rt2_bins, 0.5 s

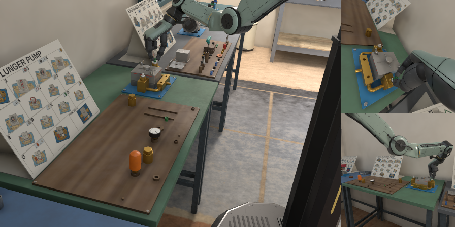R 556 -446 902, 1 0 -100, 91 42 1, 0, tips 19 43 148, 22 69 150, 8 54 76, -14 52 68. Base. Camera 496 1088 1458, -2 -88 -48, -100 -1 6

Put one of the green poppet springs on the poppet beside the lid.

0 128 128 124 128 128 128 255 128 127 128 128 128 128 128 128 128 128 128 128 128 128 128
